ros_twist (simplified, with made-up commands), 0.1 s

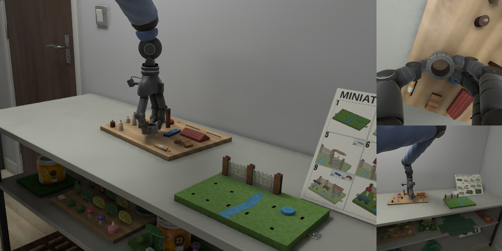R 515 -664 59, 0 1 -100, 100 3 0, 44, tips 0 -33 176, 15 34 178, -15 33 178. Base. Camera -589 -1389 475, 85 44 -30, 47 -88 2

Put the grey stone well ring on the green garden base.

twist: {linear: {x: -0.001, y: 0.002, z: 0.016}, angular: {x: 0.00, y: 0.00, z: 0.00}}
gripper: {position: 0.029}
thumb: {thumb_x: 0.000, thumb_y: 0.000, thumb_z: 0.000}
index: {index_x: 0.000, index_y: 0.000, index_z: 0.000}
middle: {middle_x: 0.000, middle_y: 0.000, middle_z: 0.000}
cmd_vel: {linear: {x: 0.000, y: 0.000}, angular: {z: 0.00}}
